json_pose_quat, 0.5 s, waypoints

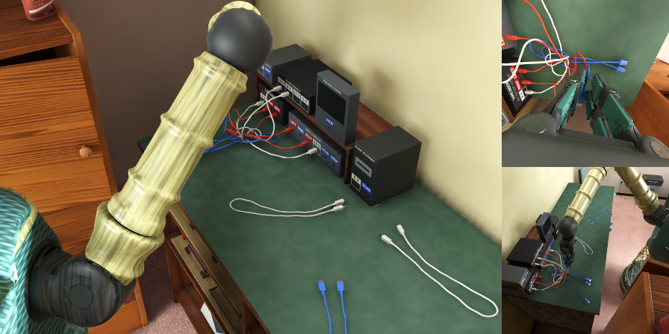R 786 -356 1009, 13 6 -99, -41 91 1, 14. Base. Camera -583 -614 1862, 78 11 -62, 11 -99 -3
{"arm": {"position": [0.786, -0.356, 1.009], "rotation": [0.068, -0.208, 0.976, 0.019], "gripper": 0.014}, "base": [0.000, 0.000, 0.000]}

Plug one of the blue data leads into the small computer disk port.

{"arm": {"position": [0.772, -0.445, 0.987], "rotation": [0.069, 0.137, 0.988, -0.006], "gripper": 0.000}}
